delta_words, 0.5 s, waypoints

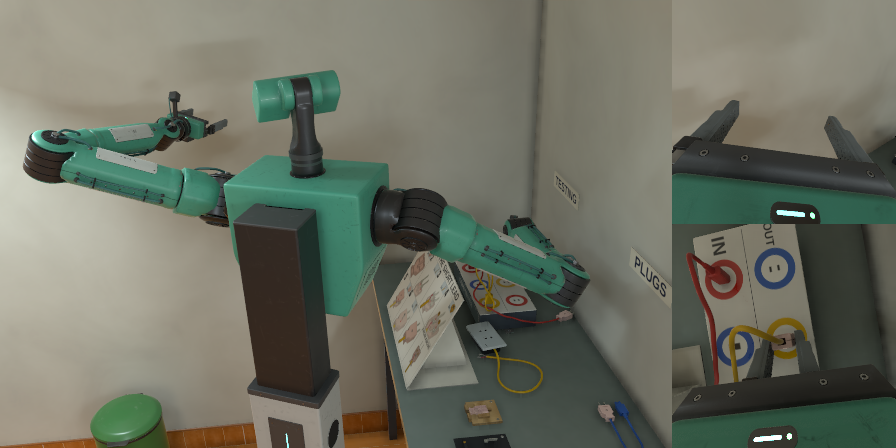R 460 1057 1852, -3 88 47, 100 1 5, 27. L -423 530 1944, 41 7 91, 88 22 -41, 110. Base. Camera 1165, -3 42 91, 100 7 0

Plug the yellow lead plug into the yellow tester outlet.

R down 12 tipright 1 close 26 L right 0 B500500500
